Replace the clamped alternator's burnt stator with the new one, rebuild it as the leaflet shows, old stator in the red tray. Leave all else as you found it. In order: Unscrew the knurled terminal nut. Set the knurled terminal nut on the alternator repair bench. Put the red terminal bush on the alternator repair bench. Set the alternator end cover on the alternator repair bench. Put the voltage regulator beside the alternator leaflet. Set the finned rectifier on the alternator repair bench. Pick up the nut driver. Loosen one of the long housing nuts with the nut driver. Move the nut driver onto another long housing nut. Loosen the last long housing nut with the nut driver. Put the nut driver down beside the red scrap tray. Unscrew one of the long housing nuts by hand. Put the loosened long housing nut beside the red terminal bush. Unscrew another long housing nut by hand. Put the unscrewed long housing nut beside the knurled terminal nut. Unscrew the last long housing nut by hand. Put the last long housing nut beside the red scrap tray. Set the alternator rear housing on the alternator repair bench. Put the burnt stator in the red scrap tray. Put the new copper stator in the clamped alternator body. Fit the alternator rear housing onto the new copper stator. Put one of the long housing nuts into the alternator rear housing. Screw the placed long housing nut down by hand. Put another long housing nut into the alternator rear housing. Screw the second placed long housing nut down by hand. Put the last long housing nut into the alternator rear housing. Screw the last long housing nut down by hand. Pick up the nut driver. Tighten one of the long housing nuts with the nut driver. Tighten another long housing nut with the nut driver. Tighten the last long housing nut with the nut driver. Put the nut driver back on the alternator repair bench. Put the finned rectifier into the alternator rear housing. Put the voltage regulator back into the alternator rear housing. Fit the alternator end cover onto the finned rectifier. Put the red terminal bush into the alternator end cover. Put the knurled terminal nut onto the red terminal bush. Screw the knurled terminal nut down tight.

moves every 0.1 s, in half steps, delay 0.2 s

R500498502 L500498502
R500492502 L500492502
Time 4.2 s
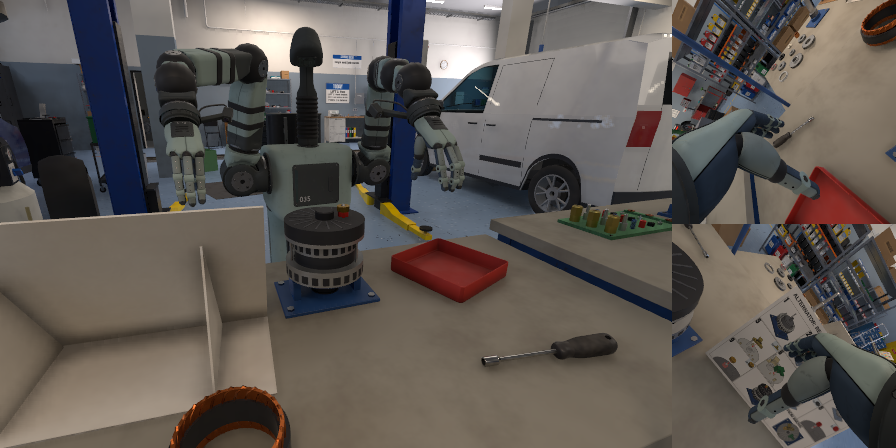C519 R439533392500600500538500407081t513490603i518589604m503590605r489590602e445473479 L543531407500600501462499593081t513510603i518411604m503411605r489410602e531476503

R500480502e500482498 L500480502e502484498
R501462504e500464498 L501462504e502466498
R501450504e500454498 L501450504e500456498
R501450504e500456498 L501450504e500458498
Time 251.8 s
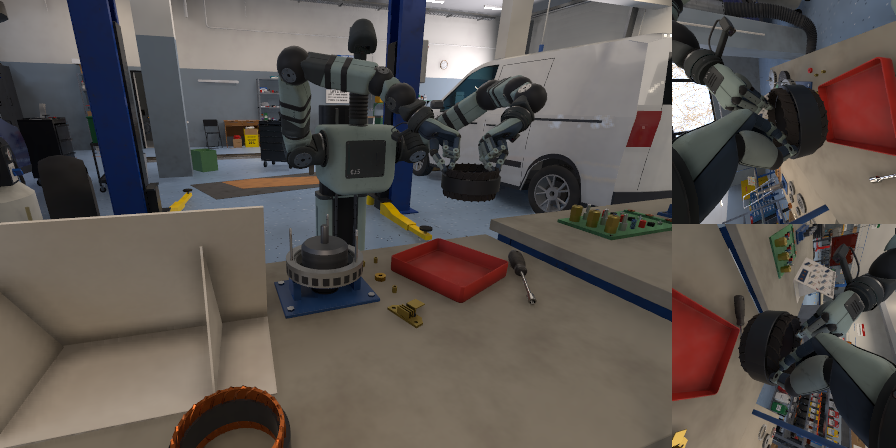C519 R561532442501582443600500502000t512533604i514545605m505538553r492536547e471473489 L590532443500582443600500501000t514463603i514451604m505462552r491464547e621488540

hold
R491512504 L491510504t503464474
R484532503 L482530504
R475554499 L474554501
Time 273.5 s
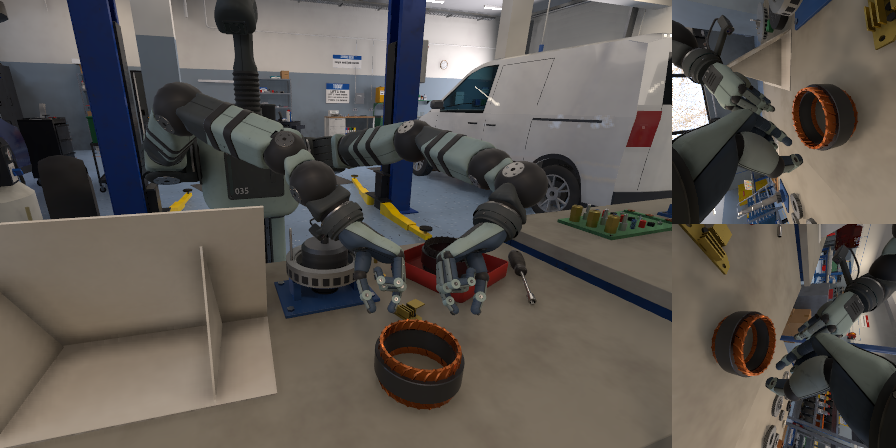C519 R514564352501582443600500501007t512526605i513553606m505537562r492534555e430499409 L543564352500582443600500500008t513475604i513447605m506463562r492466555e542515444

R498498500
R498506500 L496506503
R496522501 L496522503
R496536501 L495538503
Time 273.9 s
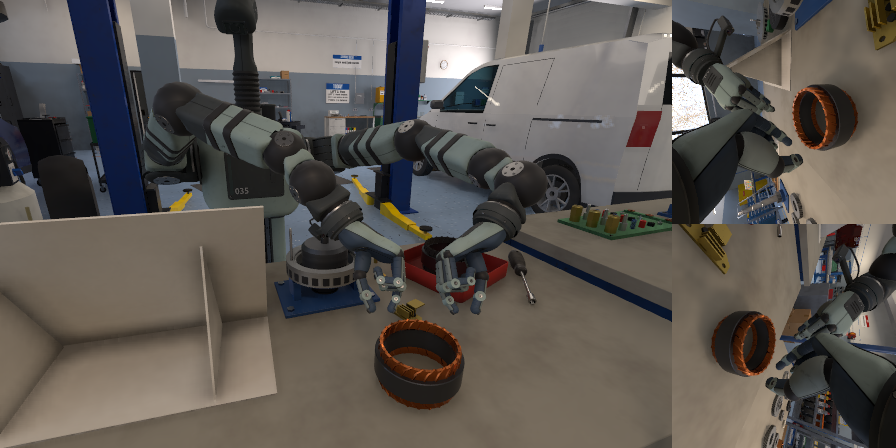C519 R514564352501582443600500501007t512526605i513553606m505537562r492534555e430499409 L543564352500582443600500500008t513475604i513447605m506463562r492466555e542515444

R498544498 L497546505
R498544498 L497544505
R498536500 L496536503
R496528503 L495530503
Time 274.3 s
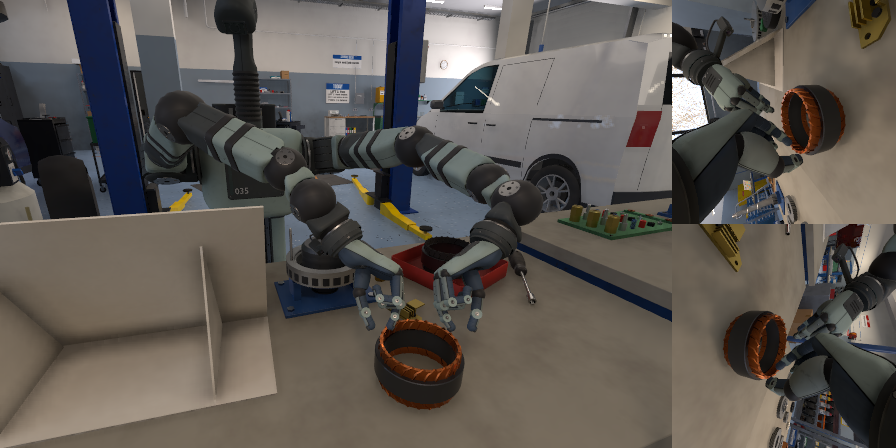C519 R514572351501582443600500501007t512526605i513553606m505537562r492534555e431503408 L543572352500582443600500500008t513475604i513447605m506463562r492466555e542518444

R496524503e502526491 L495524503
R496520503 L497518505
hold
L496500503
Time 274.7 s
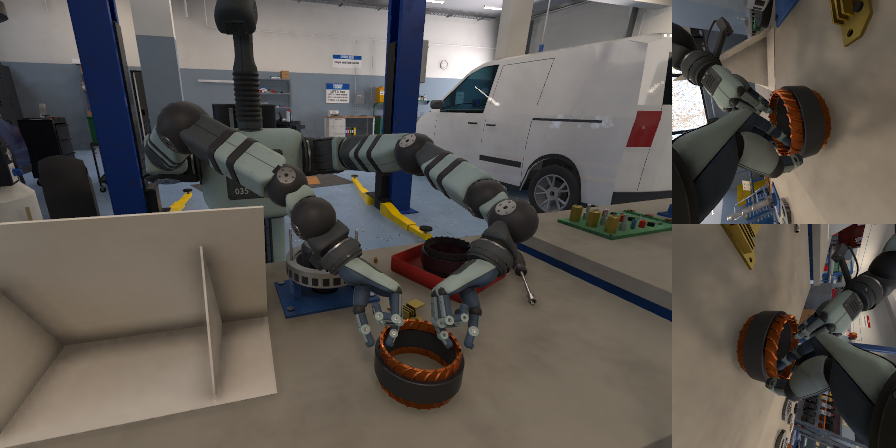C519 R514578352501582443600500501007t512526605i513553606m505537562r492534555e431507406 L543579352500582443600500500008t513475604i513447605m506463562r492466555e543522443

Rt500501500i500498500 Lt500498500
Rt500505500i500494500 Lt500495500i500504500
Lt500495500
Rt500505500i501494500 Lt500495500i500504500
Rt500505500i500499500 Lt500495500i501504500
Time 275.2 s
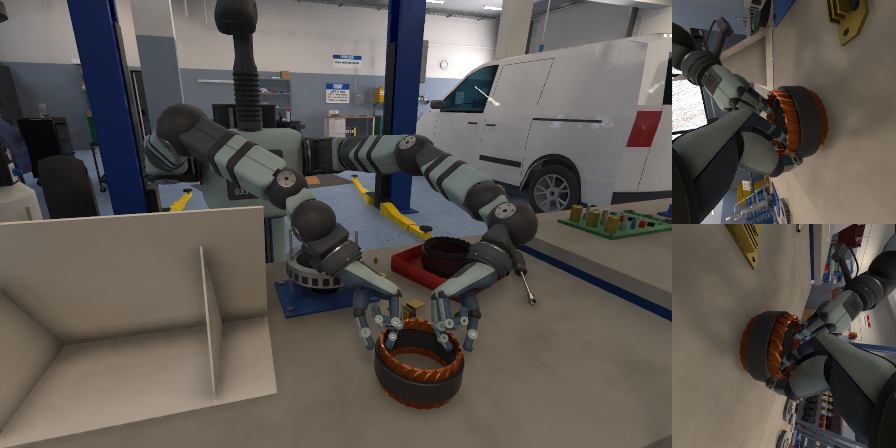C519 R514579352501582443600500501005t512527605i513551606m505537562r492534555e431508406 L543580352500582443600500500006t513474604i513447605m506463562r492466555e543523443

Rt500505500i500499499 Lt500496500i501505500
Rt500505500 Lt500495500i500499500
Rt502515494i504481493m500500499r500500499 Lt501494498i501507498
Rt505531482i508465480m500500497r500500498 Lt503476488i505525487m500500498r500500499
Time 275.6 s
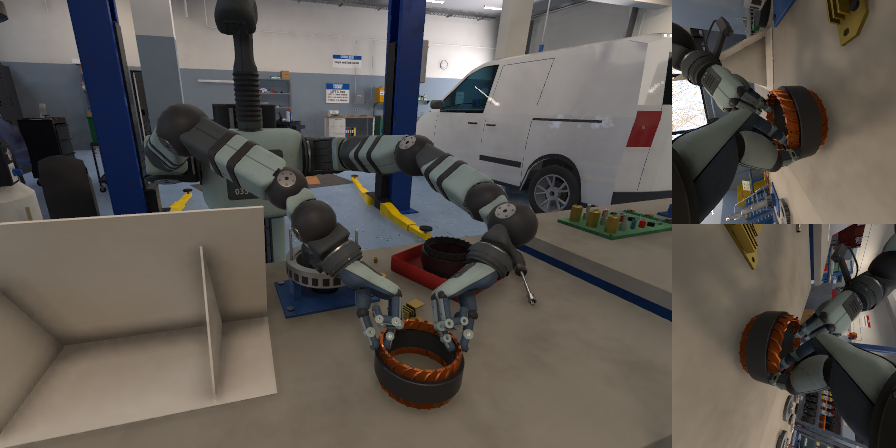C519 R514579352501582443600500501000t513532605i513549606m505537562r492534555e431508406 L543580352500582443600500500000t513468605i513451606m506463562r492466555e543523443

Rt508541466i512455463r500500497 Lt506463475i509538473m500500497r500500497
Rt508541467m500500497 Lt507459468i511541465
Rt508541467m500500497r500500498 Li511541465m500500497
Rt508540469r500500498 Lr500500498
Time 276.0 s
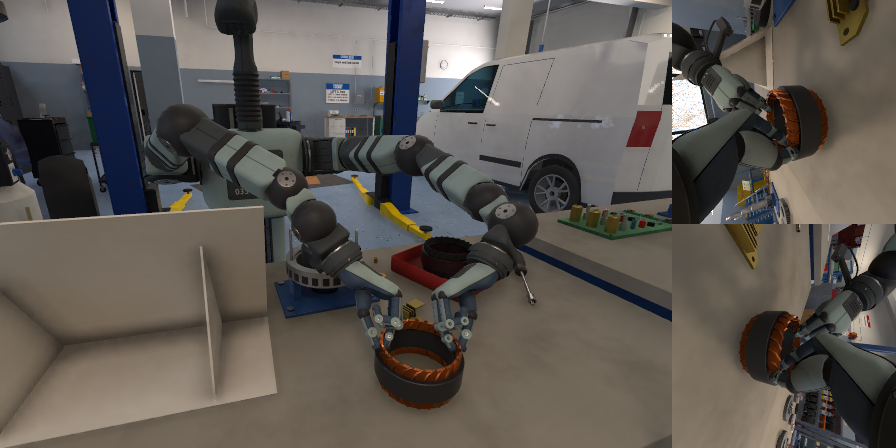C519 R514579352501582443600500501000t513535604i513547606m505537560r492534553e431508406 L543580352500582443600500500000t513465604i513453605m506463560r492466554e542523443

Rm500500497r500500498 Lm500500497r500500498
Lt507461470r500500498
Rm500500498r500500498 L495494503
R498484502m500500498r500500498 L495482503500500500500m500500498r500499498
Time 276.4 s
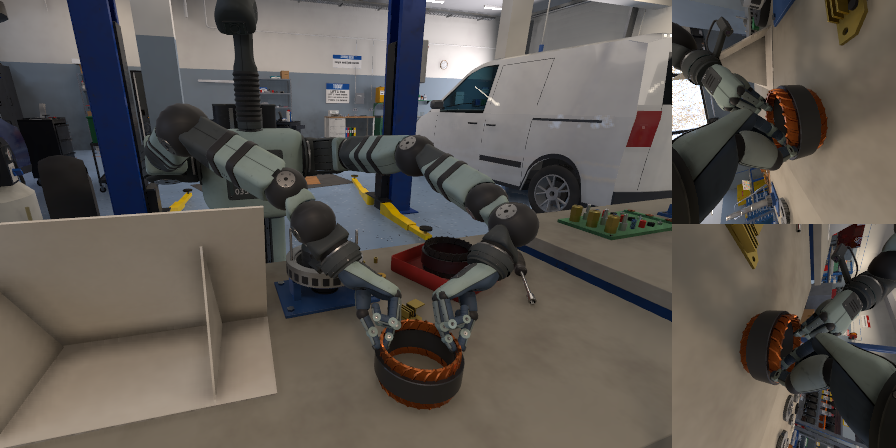C519 R514579352501582443600500501000t513536604i513548606m505537557r492534551e431508406 L543580352500582443600500500000t513464603i513452605m506463558r492466551e543523443

R496470503 L495468503
R498454502 L495452505
R496444503m500501498r500501499 L493442507m500500498r500499498
R495428505 L491428508
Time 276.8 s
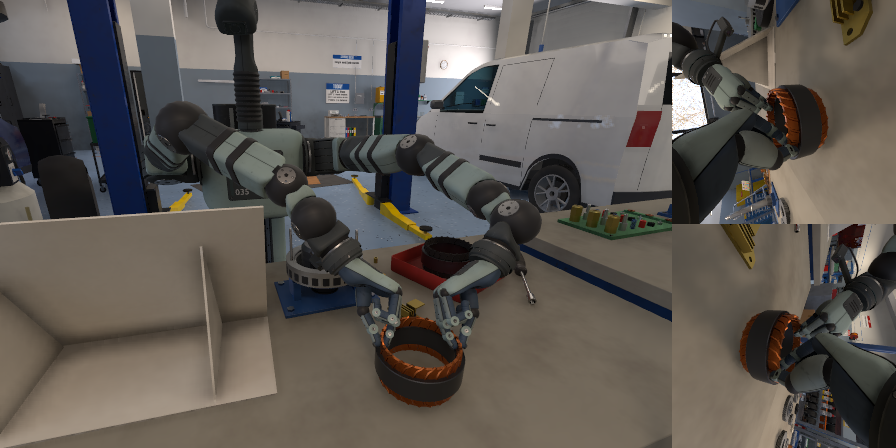C519 R514577351501582443600500501000t513536604i513548606m506537554r492534548e431507406 L543577351499582443600501500000t514464603i513452605m506463555r492465549e542522443

R493418506 L491418508
R487410509 L486408511
R477408517r499501499 L475408517
R461414526 L459414527
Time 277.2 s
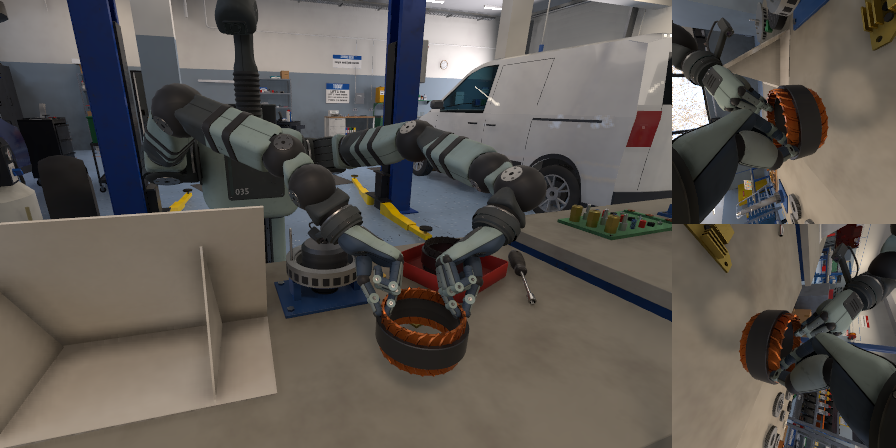C519 R514565351501582443600500501000t513536604i514547606m506538553r492535548e429500408 L543566352500582443600500500000t514464603i513452605m506463553r491464547e542515445

R444424534e446446507 L443424538
R433434540e436448507 L432432545
R429440543e433448514 L427438544t505462470i511542464m500499499e507452544
R429442543 L429442543e506464540
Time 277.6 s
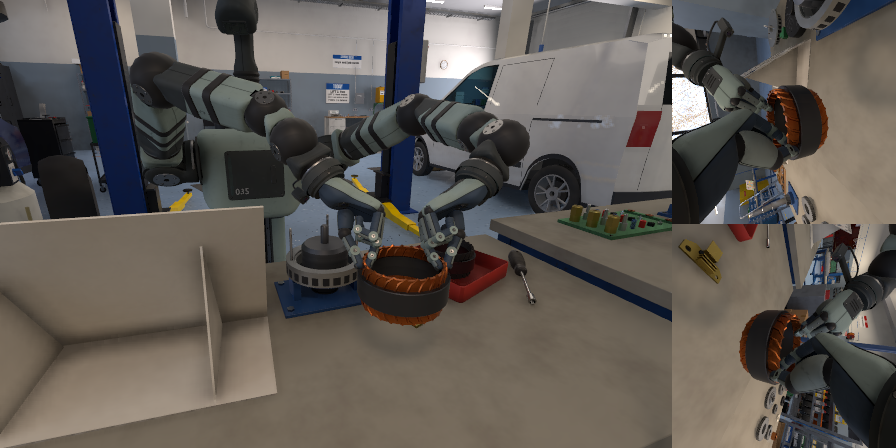C519 R506547357501582443600500501000t513536604i514547606m506538553r491536547e420487411 L534548357500582443600500500000t514464603i513452605m506463553r491464547e543501452

R431444543 L432444545e501464536
R439450539 L439450541e494466530
R446456534498500500500 L446456536500500502500e495474524
R458466525 L459466527
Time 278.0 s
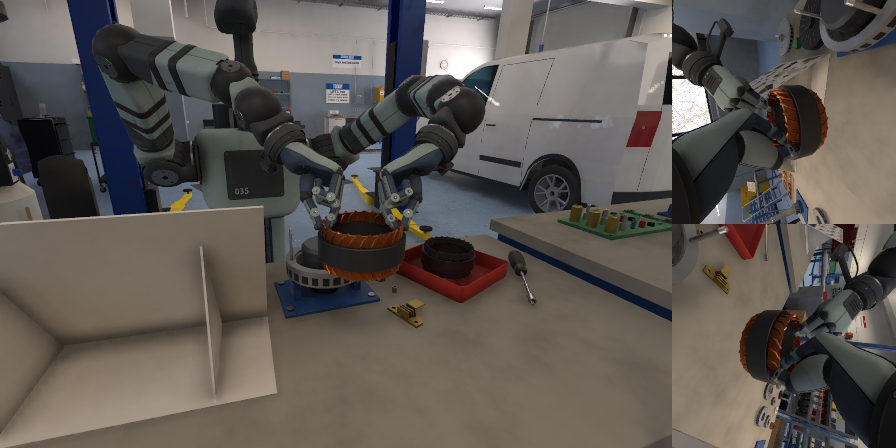C519 R492537365501582443600499501000t513535604i514547606m506538553r491536547e405476416 L520537366500582443600500500000t514464603i513452605m506462552r491464547e544491462

R471474516 L469474519
R484486509 L482482512
hold
hold
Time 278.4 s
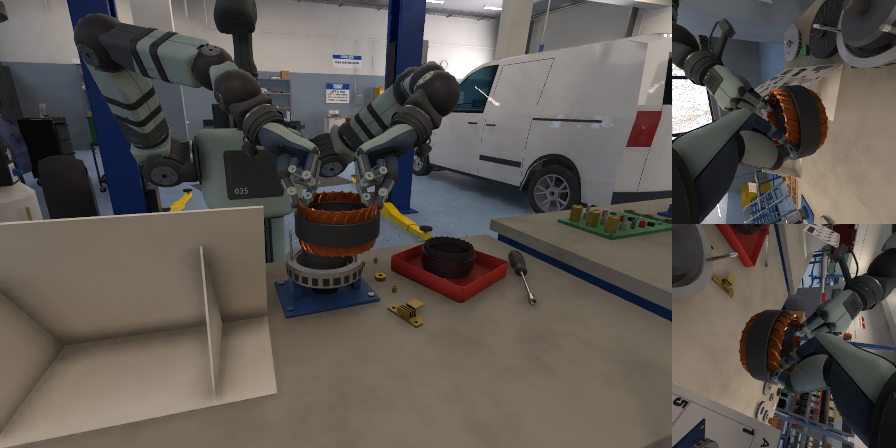C519 R484531369501582443600499501000t513535604i514547606m506538553r491536547e396472419 L513532370500582443600501500000t514464603i513452605m506462552r491464547e544487467

hold
R497494505 Lt505462471 B497501500
B488503500
B473506500
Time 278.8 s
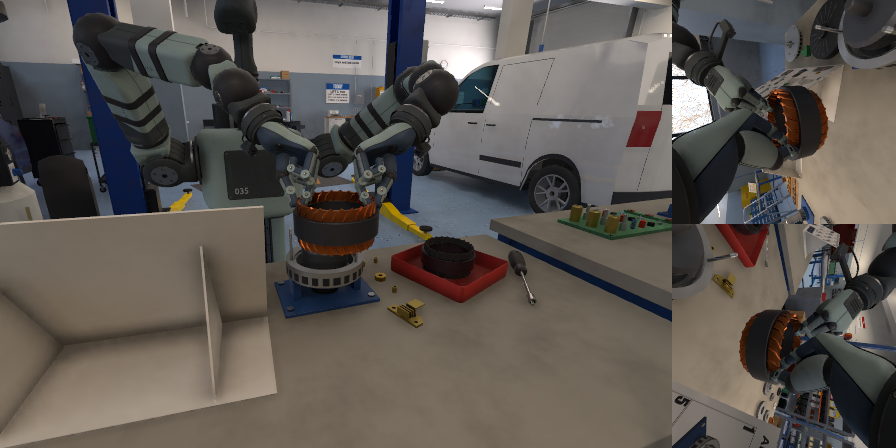C519 R484531369501582443600500501000t513535604i514547606m506538553r491536547e395471420 L513531370499582443600501500000t514464603i513452605m506462552r491464547e544486467

B459510500
B449513501
B443514501
B441514500
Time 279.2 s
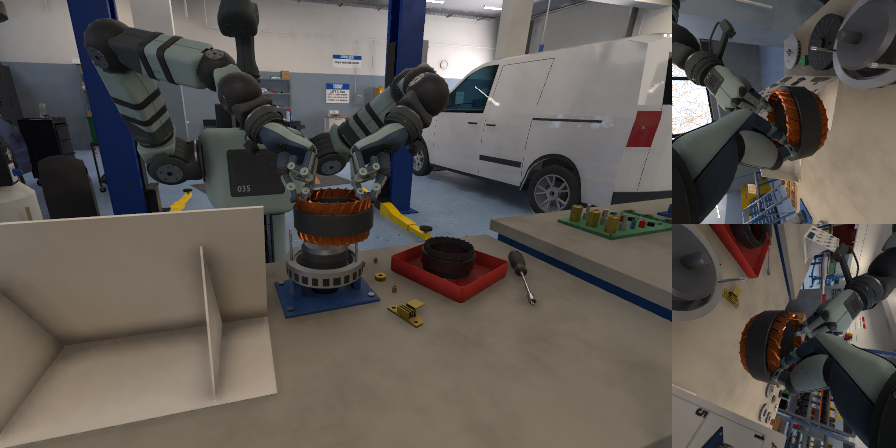C519 R483531382501582443600499501000t513535604i514547606m506538553r491536547e394471430 L512532382499582443600501500000t514464603i513452605m506462552r491464547e543486478

B444513500
B452511500
Lt504462472i511543463 B463509501
B477506500
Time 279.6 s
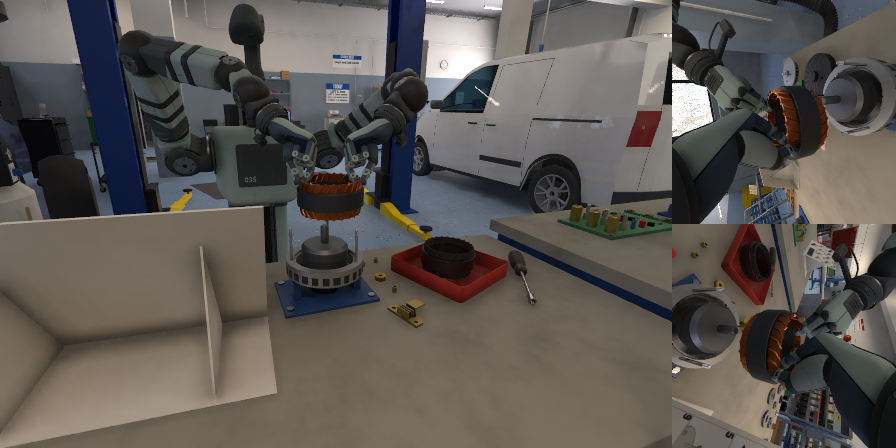C519 R481531405501582442600500501000t513536604i514547606m506538553r491536547e392471455 L510531406499582443600501500000t514464603i513452605m506462552r491464547e541486502

hold
hold
hold
hold
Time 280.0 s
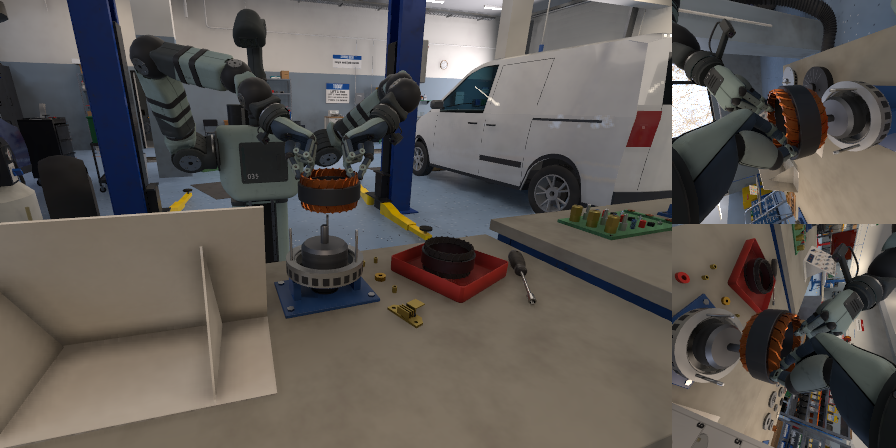C519 R481531416501582443600500501000t513536604i514547606m506538553r491536547e392472465 L510531417499582443600501500000t514464603i514452605m506462552r491464547e540487513

hold
hold
hold
hold
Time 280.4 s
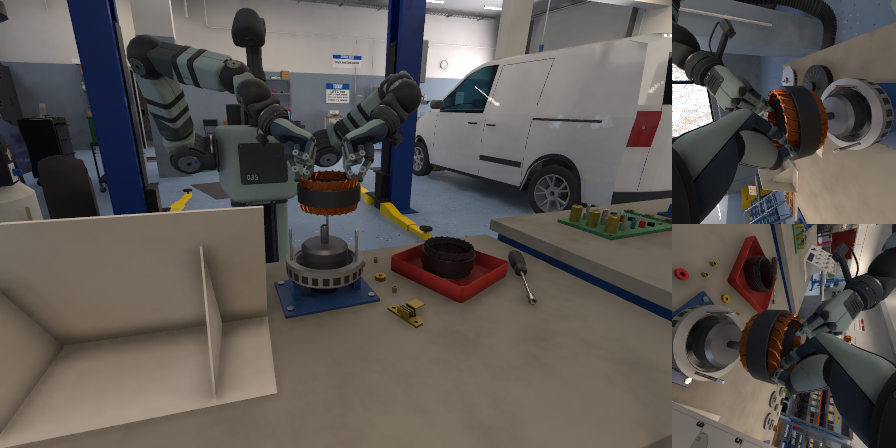C519 R480531415501582443600500501000t513536604i514547606m506538553r491536547e391471465 L509532416499582443600501500000t514464603i514452605m506462552r491464547e540486513

hold
hold
R491508498 L492506500
R486524493500498500500 L487522495
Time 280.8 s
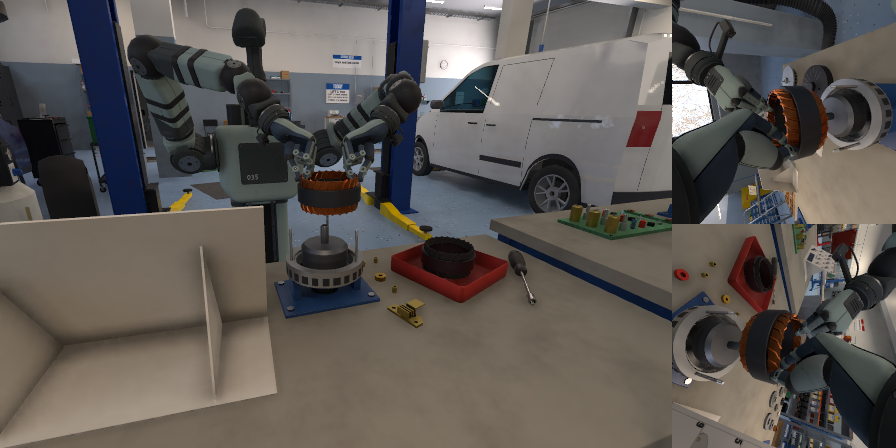C519 R481531415501582443600500501000t513536604i514547606m506538553r491536547e392471465 L510532416499582443600501500000t514464603i514452605m506462552r491464547e540486513

R485540487500498500500 L483540489500498500500
R487546484 L485546489
R493550493 L491546496
R496546503 L495544503
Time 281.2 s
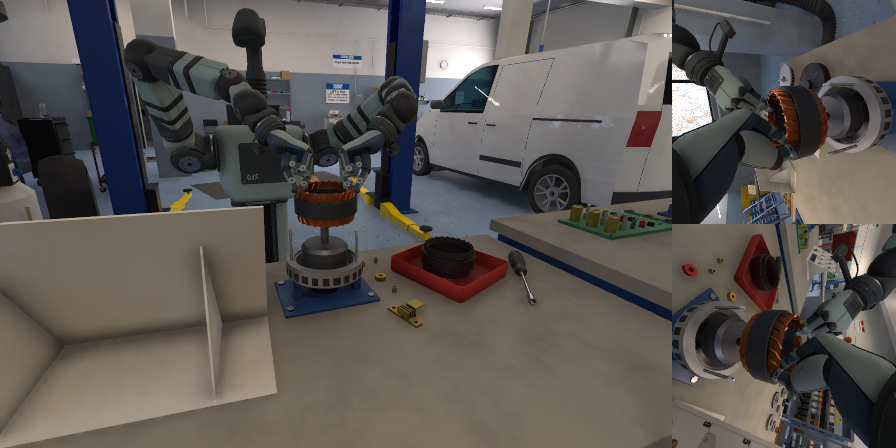C519 R479537413502582443600499502000t513536604i514547606m506538553r491536547e391474463 L508537414500582443600501501000t514464603i514452605m506462552r491464547e540488511

R499538506 L497536507
R499530506 L495530507
R499526504 L495526505
R496528503 L495526505
